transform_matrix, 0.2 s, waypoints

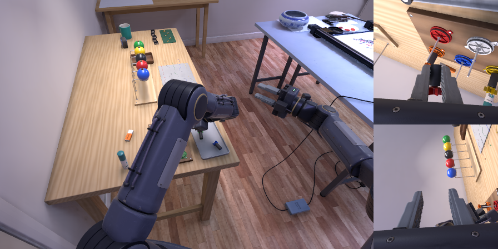R 725 61 245, 25 97 0, -1 0 -100, 36. L 587 320 94, -7 80 -60, -86 -35 -37, 15. Camera 47 35 723, 62 30 -73, 44 -90 0
right matrix: 0.969 -0.006 0.248 0.725 -0.248 -0.001 0.969 0.061 -0.005 -1.000 -0.002 0.245; gripper: 0.036
left matrix: 0.506 -0.860 -0.070 0.587 -0.492 -0.354 0.795 0.320 -0.709 -0.368 -0.602 0.094; gripper: 0.015

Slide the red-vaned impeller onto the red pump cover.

left matrix: 0.360 -0.932 -0.038 0.589 -0.521 -0.234 0.821 0.331 -0.774 -0.275 -0.570 0.098; gripper: 0.000
